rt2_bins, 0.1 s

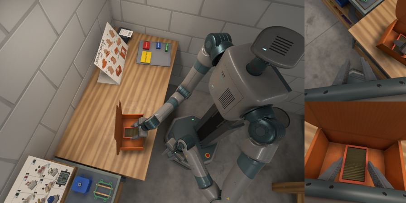R 601 -68 31, 51 -14 -85, -25 -97 0, 84. L 435 175 157, 33 4 -94, 43 -89 11, 36. Base. Camera 614 305 1329, -15 -40 -90, -96 28 4

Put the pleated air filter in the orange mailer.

0 128 128 128 128 128 128 93 128 128 128 128 128 128 184 128 128 128
